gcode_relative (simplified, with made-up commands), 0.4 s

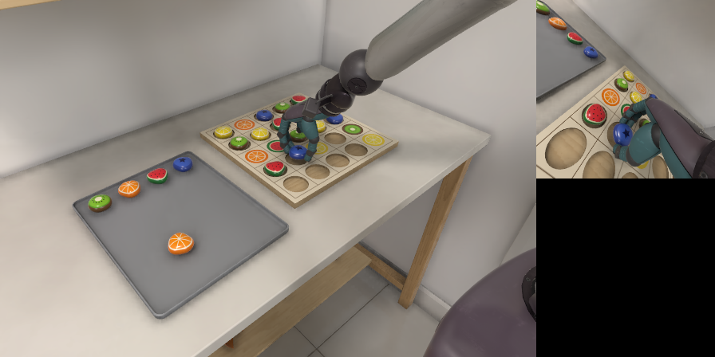R 600 6 786, 1 0 -100, 96 26 1, 36, tips 15 19 124, 24 69 125, 6 70 125, -10 43 56, -22 42 51. Camera 53 424 1256, 66 -41 -62, -53 -85 0

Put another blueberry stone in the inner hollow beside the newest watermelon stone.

G91 G1 X-0.3 Y-0.3 Z-1.9 A0.0 B0.0 C0.0 S20.3
